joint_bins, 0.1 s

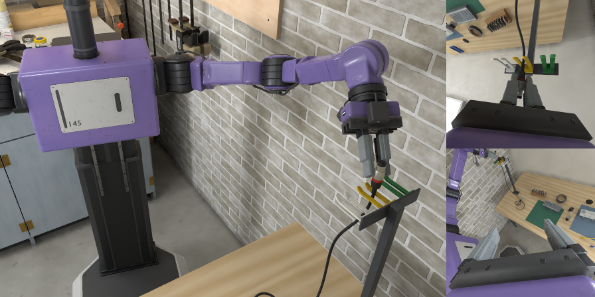R joints 125 60 112 95 93 108 -33, 426 -185 608, 37 66 -66, 84 -54 -8, 94. L joints 103 60 108 60 68 84 143, 681 488 450, 74 -17 -65, 22 98 0, 17. Torso joints 785. Base. Camera 1177 59 929, -78 22 -59, 27 96 1

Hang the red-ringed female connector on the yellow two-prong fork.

128 128 128 128 128 128 128 255 126 128 128 127 129 126 128 1 128 128 128 128
